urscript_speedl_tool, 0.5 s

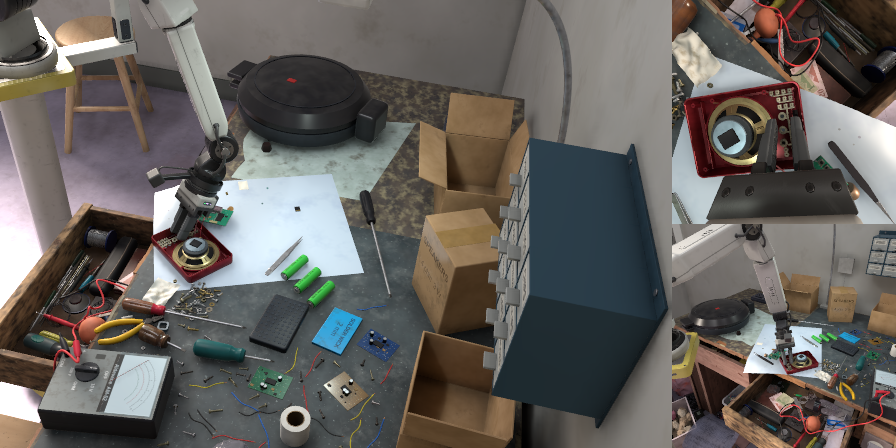R -231 901 986, -41 85 -33, -63 0 78, 15. Camera 926, 5 66 75, 100 -8 0

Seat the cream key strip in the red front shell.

speedl(in_tool([0.023, -0.001, -0.038, 0.00, 0.00, 0.00]), a=5)
rq_move(199)
